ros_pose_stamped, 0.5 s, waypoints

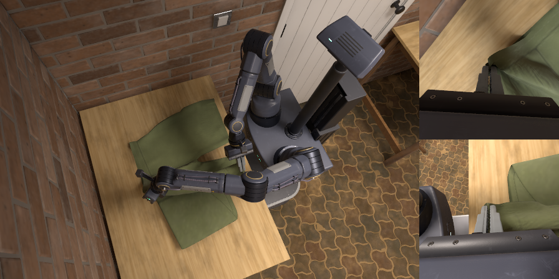R 314 107 141, 0 64 -77, 100 0 -1, 4. L 722 75 123, 37 -7 -93, -72 -65 -24, 3. Base. Camera 674 417 1448, -20 -34 -92, -93 37 6
right_pose: {position: {x: 0.3142, y: 0.1075, z: 0.1409}, orientation: {x: -0.667, y: -0.664, z: -0.238, w: 0.242}}
right_gripper: {position: 0.0036}
left_pose: {position: {x: 0.7215, y: 0.0750, z: 0.1233}, orientation: {x: -0.890, y: 0.414, z: -0.185, w: 0.048}}
left_gripper: {position: 0.0030}
base: {forward: 0.0000, left: 0.0000, turn_left: 0.000}

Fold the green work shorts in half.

right_pose: {position: {x: 0.3141, y: 0.0487, z: 0.2049}, orientation: {x: -0.676, y: -0.673, z: -0.209, w: 0.216}}
right_gripper: {position: 0.0026}
left_pose: {position: {x: 0.7215, y: 0.0384, z: 0.1417}, orientation: {x: -0.944, y: 0.253, z: -0.211, w: -0.005}}
left_gripper: {position: 0.0003}
